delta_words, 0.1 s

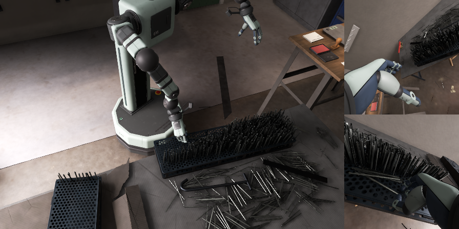R 115 1100 781, 42 91 0, 0 1 -100, 5, tips 15 27 90, 15 52 91, 5 37 62, -8 34 56. L 398 752 1135, 0 100 0, -73 0 68, 81, tips 13 10 103, 18 -89 104, 3 -89 105, -11 -90 102. Base. Camera 1161, 3 76 65, 100 -4 0

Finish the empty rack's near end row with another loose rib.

R right 6 down 4 away 1 tipaway 0 open 1t500499500i500500500m500500500r500500500 L right 0 tipaway 0 B500500500
